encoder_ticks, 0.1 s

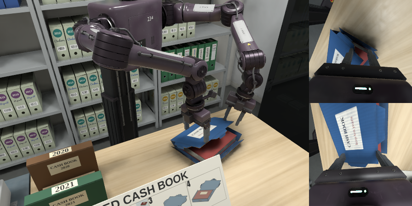R joints 99 24 -116 102 -61 1 87, 461 -62 103, 6 8 -99, 98 -18 5, 96. L joints 95 26 -119 77 -62 24 70, 518 131 81, -17 -18 -97, 93 28 -22, 44. Torso joints 824. Base. Camera 821 -669 693, -58 61 -54, 74 68 -3
3175,2322,726,3204,1353,2061,3040,96,3123,2345,697,2924,1338,2317,2847,44,824,0,0,2048

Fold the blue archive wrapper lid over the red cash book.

3170,2196,716,3290,1329,1869,3168,96,3123,2346,697,2925,1338,2316,2847,44,823,0,0,2048
